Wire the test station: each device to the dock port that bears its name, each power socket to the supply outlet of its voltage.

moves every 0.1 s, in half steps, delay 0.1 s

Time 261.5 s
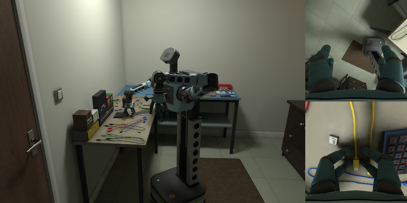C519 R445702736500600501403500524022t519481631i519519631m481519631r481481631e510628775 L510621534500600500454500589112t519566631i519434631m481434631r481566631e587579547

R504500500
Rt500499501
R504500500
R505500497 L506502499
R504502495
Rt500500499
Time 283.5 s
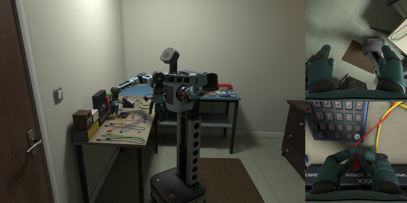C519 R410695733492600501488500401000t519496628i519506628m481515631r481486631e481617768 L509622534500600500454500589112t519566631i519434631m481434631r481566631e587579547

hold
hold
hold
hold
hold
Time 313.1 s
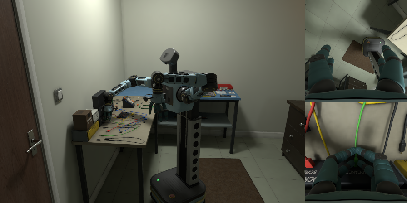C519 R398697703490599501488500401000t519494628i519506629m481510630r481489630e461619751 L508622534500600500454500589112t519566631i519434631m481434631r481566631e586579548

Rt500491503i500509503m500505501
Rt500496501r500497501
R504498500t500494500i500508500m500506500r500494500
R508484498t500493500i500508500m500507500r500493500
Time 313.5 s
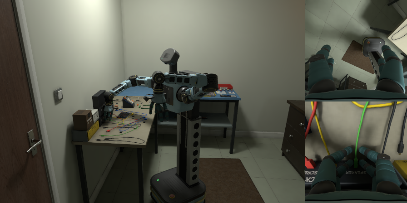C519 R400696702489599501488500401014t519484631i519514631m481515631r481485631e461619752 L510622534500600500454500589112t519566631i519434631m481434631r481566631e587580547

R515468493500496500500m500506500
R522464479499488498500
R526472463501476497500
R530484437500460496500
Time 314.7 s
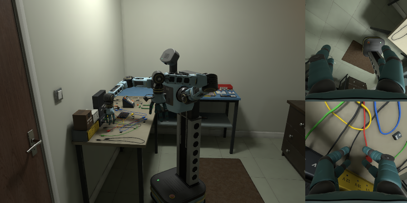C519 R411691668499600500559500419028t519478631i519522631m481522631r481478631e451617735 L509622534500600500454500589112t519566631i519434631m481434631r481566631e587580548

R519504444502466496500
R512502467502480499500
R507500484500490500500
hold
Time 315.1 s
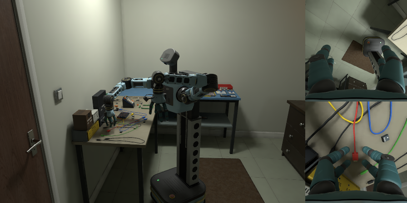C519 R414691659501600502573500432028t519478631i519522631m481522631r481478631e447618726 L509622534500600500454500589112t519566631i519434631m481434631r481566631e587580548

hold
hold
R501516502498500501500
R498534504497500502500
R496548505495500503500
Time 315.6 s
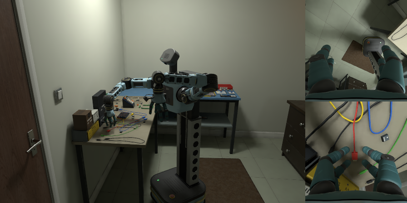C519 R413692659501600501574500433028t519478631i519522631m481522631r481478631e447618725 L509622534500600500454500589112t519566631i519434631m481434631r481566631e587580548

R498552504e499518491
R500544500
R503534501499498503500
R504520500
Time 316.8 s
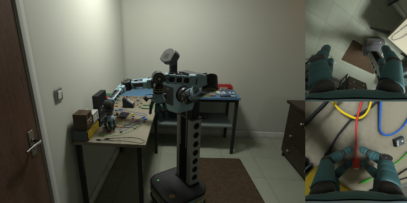C519 R412702659499600499575500433012t519485630i519513629m481516630r481484630e447622724 L509622534500600500454500589112t519566631i519434631m481434631r481566631e587580548

Rt500505498i500493497m500485494r500516494
Rm500484494
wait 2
R504484502500502500500t500513494i500481490m500473486r500528486
R503466505t500523486i500468476m500459471r500542471
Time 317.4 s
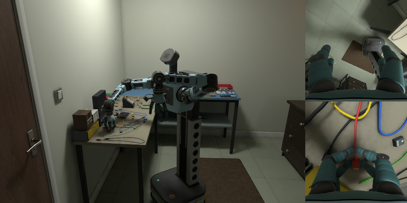C519 R412702659499600499575500433001t519490628i519507627m481515630r481484630e447622725 L509622534500600500454500589112t519566631i519434631m481434631r481566631e587580548

R504434510500504500500t500526483i500464470m500455464r500546464
R504412514500508500500
R503390524500512500500
R501382537500518500500
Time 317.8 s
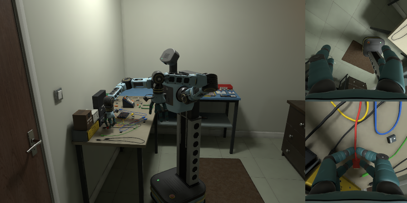C519 R412693661499600498573500432000t519491628i519506627m481515630r481486630e448619728 L509622534500600500454500589112t519566631i519434631m481434631r481566631e587580548

R500386557498528501500
R498398574498536501500e526468554
R496422594499546503500
R496446608499554503500
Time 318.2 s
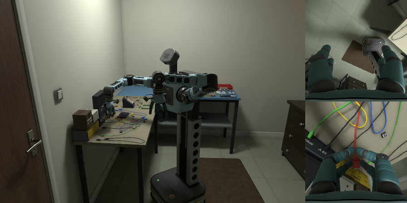C519 R411674669497600497562500422000t519491628i519506627m481515630r481486630e452613737 L509622534500600500454500589112t519566631i519434631m481434631r481566631e587580548

R492472617499560503500
R493492622498562504500
R491510623500562504500
R490524618500560504500
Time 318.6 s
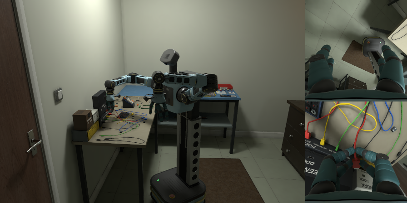C519 R410667688495600497533499406000t519491628i519506627m481515630r481486630e461612751 L509622534500600500454500589112t519566631i519434631m481434631r481566631e587580548

R491532608500556504500
R491534597500550504500
R495528576502538503500
R497520556502528503500
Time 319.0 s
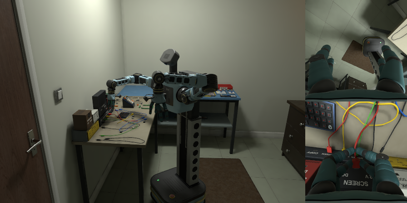C519 R407672708491600499500499400000t519491628i519506627m481515630r481486630e470616761 L509622534500600500454500589112t519566631i519434631m481434631r481566631e587580548

R500512531501516502500
hold
hold
hold
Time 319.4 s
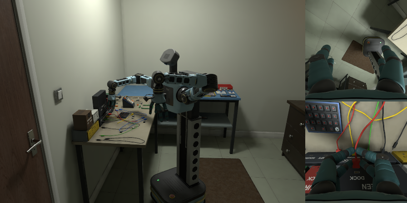C519 R406674715490600501487499401000t519491628i519506627m481515630r481486630e473617763 L509622534500600500454500589112t519566631i519434631m481434631r481566631e587580548

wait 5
R502498496
R497498495501502497500
R494498494
R492498498501502497500
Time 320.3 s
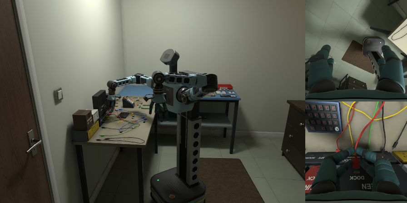C519 R406674715491600501487499401000t519491628i519506627m481515630r481486630e473617763 L509622534500600500454500589112t519566631i519434631m481434631r481566631e587580548

R493500500
R494500501
R496500500
R496498500
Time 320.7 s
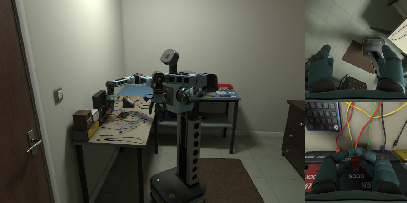C519 R404674715492600501486500401000t519491628i519506627m481515630r481486630e471616761 L509622534500600500454500589112t519566631i519434631m481434631r481566631e587580548

R496498500
R497500499
R497500499
R497498499
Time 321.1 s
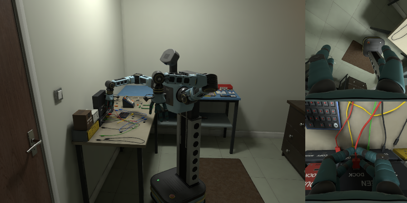C519 R403674715492600501486500401000t519491628i519506627m481515630r481486630e470616761 L509622534500600500454500589112t519566631i519434631m481434631r481566631e587580548

R496498500501502502500
R493500500
R489502502500500504500
R487504501500500504500
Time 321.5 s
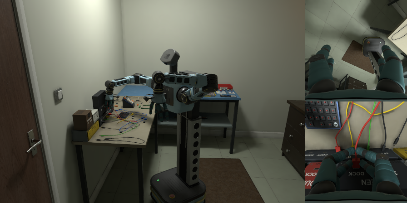C519 R402674715492600502485500401000t519491628i519506627m481515630r481486630e470616760 L510622534500600500454500589112t519566631i519434631m481434631r481566631e587580548

R483504503500500504500
R480504503500500504500e482494485
R478504502e481494484
R478506502e482494483
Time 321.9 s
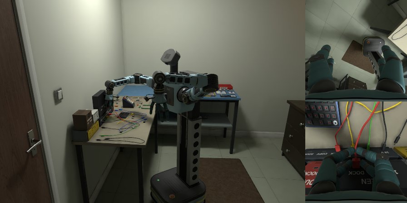C519 R401674715490599502486500401000t519491628i519506627m481515630r481486630e469616760 L510622534500600500454500589112t519566631i519434631m481434631r481566631e587580548

R478502502e480498482
Re482498483
R478502502
hold
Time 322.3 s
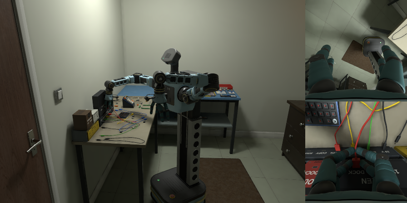C519 R400674715490599502486500401000t519491628i519506627m481514630r481486630e468615759 L511622534500600500454500589112t519566631i519434631m481434631r481566631e586579548

hold
R497500499
R512500497500500500500t500519489i500471479m500462474r500538474
R515500498t500504498i500491495m500482492r500518492
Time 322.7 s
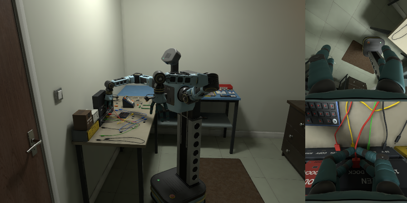C519 R400674715490599502486500401000t519491628i519506627m481514630r481486630e468615759 L510621534500600500454500589112t519566631i519434631m481434631r481566631e586579548

R514498496t500492503i500510503m500502500r500498500
Rt500489503i500514504m500505501r500495501
Rt500489503i500515504m500505501r500495501
Rt500495501i500508502m500505501
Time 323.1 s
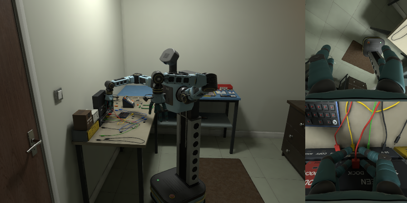C519 R401674715490599502486500401012t519485630i519513629m481517630r481482631e470615760 L509622534500600500454500589112t519566631i519434631m481434631r481566631e587580548

R506496499t500499500i500500501m500501500r500499500
R510482496t500507498i500489497m500490497r500510497
R514468492t500503500i500498500m500497500r500503500
R514464470499502498500t500508497i500486494m500487495r500514495
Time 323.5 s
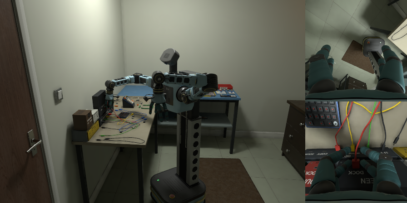C519 R402673715490599502486500401016t519483630i519515630m481516630r481483630e470615761 L509622534500600500454500589112t519566631i519434631m481434631r481566631e587580547

R509472445500506496500t500499501i500503501m500503501r500499501
R502484415499508494500
R496498394499510491500
R496520390498510492500e430492421
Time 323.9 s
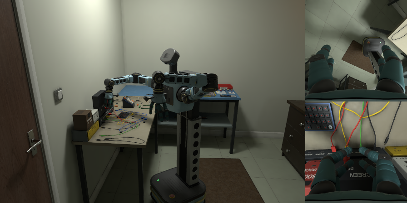C519 R403668705493600502483500402015t519484631i519515630m481516630r481485631e466614757 L510622534500600500454500589112t519566631i519434631m481434631r481566631e587580547

R496542397498510492500e436498419
R496564402499510494500r500499500e443508418
R497580403499510494500e446520411
R497586408497510495500e451526413
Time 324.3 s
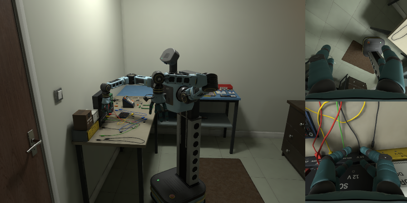C519 R401675687498600502477501403018t519483631i519517631m481517631r481483631e456613745 L509622534500600500454500589112t519566631i519434631m481434631r481566631e587579547

R497582415497508495500e458526413
R498566431496506498500e468524426
R499548449496504498500e477522439
R503530470e490518464
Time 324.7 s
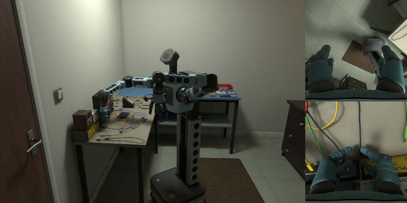C519 R400689673502600501472501404018t519483631i519517631m481517631r481483631e449616732 L509622534500600500454500589112t519566631i519434631m481434631r481566631e587580548

R504514488e494516478
hold
hold
hold
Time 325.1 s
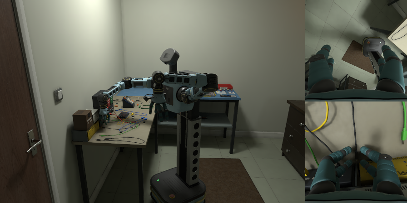C519 R400691670502600500471500404018t519483631i519517631m481517631r481483631e448618728 L509622534500600500454500589112t519566631i519434631m481434631r481566631e587580547

hold
R504514500501498502500
R506532499501494502500
R506546499500492500500
R506550499500494500500
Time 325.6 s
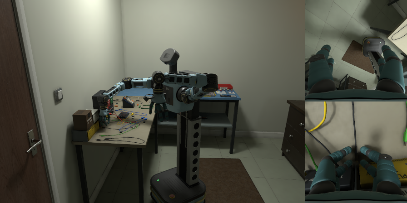C519 R400694670502600500473500404018t519483631i519517631m481517631r481483631e448619728 L509622534500600500454500589112t519566631i519434631m481434631r481566631e587580547

R504542500
R506532501
R504518500
hold
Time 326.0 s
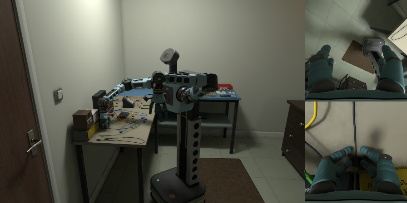C519 R400701670502600500475500403018t519483631i519517631m481517631r481483631e448622727 L509622534500600500454500589112t519566631i519434631m481434631r481566631e587580547

hold
Rt500505500i500495500m500496500r500504500
hold
Rt500505500i500495500m500496500r500505500
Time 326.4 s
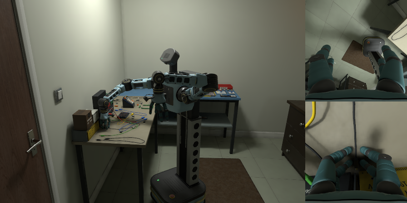C519 R400702670501600500475500403014t519485631i519515631m481516631r481483631e448622726 L509622534500600500454500589112t519566631i519434631m481434631r481566631e587580547

Rt500503500i500496500m500496500r500505500
Rt500501500i500499500m500499500r500501500
Rt500504499i500493498m500494498r500507498
Rt500509496i500486493m500486494r500514494
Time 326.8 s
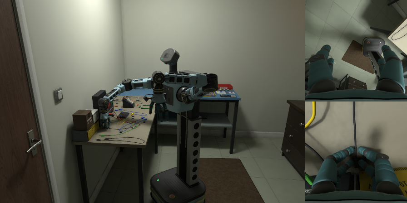C519 R400702670501600500475500403006t519489631i519511631m481513631r481486631e448622726 L509622534500600500454500589112t519566631i519434631m481434631r481566631e587580547

Rt500514493i500479489m500479490r500521490
Rt500497501i500503501m500499501r500502501
Rt500500501i500499500m500498499r500503499
Rt500505498i500492497m500492496r500509496
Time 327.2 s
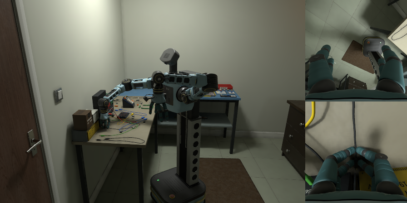C519 R400702670501600500475500403000t519492630i519507630m481511630r481488630e448622726 L509622534500600500454500589112t519566631i519434631m481434631r481566631e587580547

Rt500510496i500486494m500485493r500515493
Rt500507497i500489495m500487495r500512495
Rt500506497i500491496m500489496r500510496
Rt500509496i500486493m500484493r500516493
R504500500t500512494i500482490m500481490r500520490
R504498500m500480490
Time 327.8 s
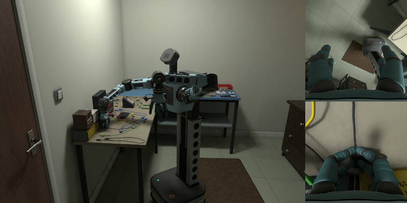C519 R400702670501600500475500403000t519492630i519506630m481511630r481489630e448622726 L509622534500600500454500589112t519566631i519434631m481434631r481566631e587580547

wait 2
Ri500482490
R503496498
R504484495501500502500t500509496i500487494m500485494r500515494
R503470489t500503499i500495498m500494498r500506498
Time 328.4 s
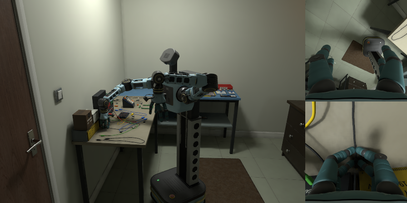C519 R400702670502600500475500403000t519492630i519506630m481511630r481489630e448622726 L509622534500600500454500589112t519566631i519434631m481434631r481566631e587580547

R503452482501498502500t500516492i500476486m500475486r500525486
R501442471499496503500t500527482i500462469m500460469r500540469
R501450452500492504500t500531478i500459462m500456462r500544462e488484458
R499472433501490506500t500531477
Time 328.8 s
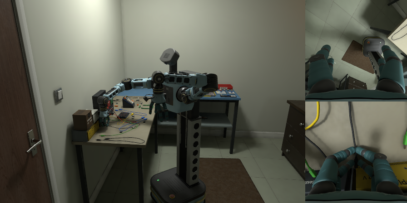C519 R400695667500600500476500403000t519492630i519506630m481510630r481489630e447620726 L509622534500600500454500589112t519566631i519434631m481434631r481566631e587580547

R496498420501488506500t500530478
R495518419501488506500i500462464
R498528431501490506500
R500528451500492504500
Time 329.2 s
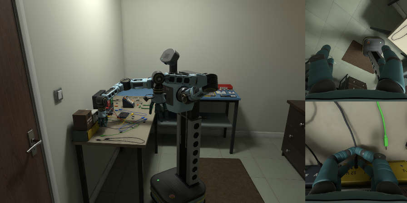C519 R398692657498600500482500402000t519494629i519503629m481510630r481490630e445619715 L509622534500600500454500589112t519566631i519434631m481434631r481566631e587580548

R502518473
R503508489499498503500
R505502497
hold
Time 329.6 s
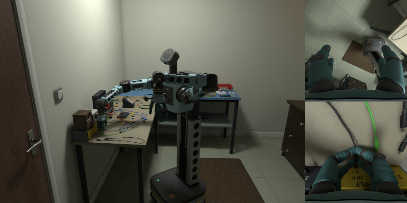C519 R398696648496600501486500401000t519494629i519503629m481510630r481490630e445621709 L509622534500600500454500589112t519566631i519434631m481434631r481566631e587580548

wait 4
R504500502
hold
hold
R506500501
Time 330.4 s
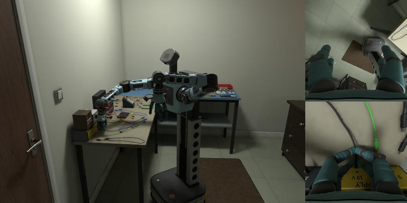C519 R397696649495600501486500401000t519494629i519503629m481510630r481490630e445621709 L509622534500600500454500589112t519566631i519434631m481434631r481566631e587580548

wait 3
R504498500500498500500
R502498499500496500500
R499498498500494500500
R494498499
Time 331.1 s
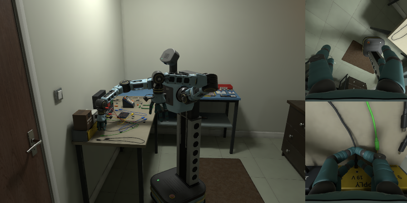C519 R397696649495600501487500401000t519494629i519503629m481510630r481490630e445621709 L509622534500600500454500589112t519566631i519434631m481434631r481566631e587580548

R496498500
R496498500
R497500502
R497500502
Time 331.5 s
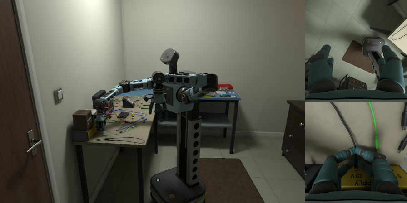C519 R396696649495600501489500401000t519494629i519503629m481510630r481490630e445622708 L509622534500600500454500589112t519566631i519434631m481434631r481566631e587580548

R496500500
R494500501
R492500502499500503500
R490502504500500504500
